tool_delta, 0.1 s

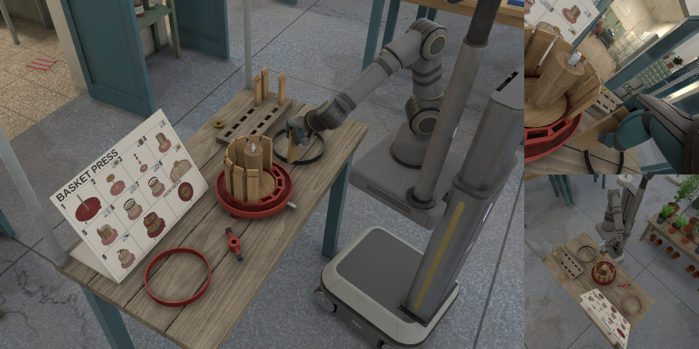R 94 923 1083, -5 99 15, -64 -15 76, 10, tips 13 27 104, 18 50 105, 4 48 106. Base. Camera 1108, 0 70 71, 100 0 0

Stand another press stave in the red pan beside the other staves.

R547443486497498508490t500505499i500499499m500497499 B500500500
